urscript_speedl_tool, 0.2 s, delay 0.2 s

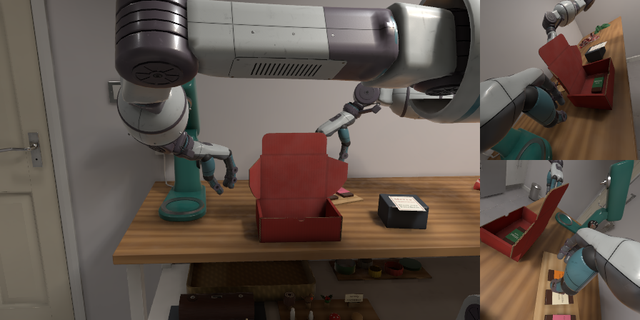R 307 333 1244, -1 100 0, -100 -1 -6, 55, tips 22 20 153, 30 95 154, 6 96 154. L -49 355 1044, 24 95 20, -72 31 -62, 15, tips 21 -40 154, 30 -76 154, 6 -76 154. Base. Camera 506, 0 26 97, 100 1 0

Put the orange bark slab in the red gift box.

speedl(in_tool([-0.160, 0.082, 0.125, 0.01, -0.01, -0.50]), a=5) # right
rq_move(137) # right
set_thumb([0.000, 0.000, 0.000]) # right
set_index([0.000, 0.000, 0.000]) # right
set_middle([0.000, 0.000, 0.000]) # right
speedl(in_tool([0.000, 0.000, 0.000, 0.00, 0.00, 0.00]), a=5) # left
rq_move(221) # left
set_thumb([0.000, 0.000, 0.000]) # left
set_index([0.000, 0.000, 0.000]) # left
set_middle([0.000, 0.000, 0.000]) # left
set_base([0.000, 0.000, 0.00])
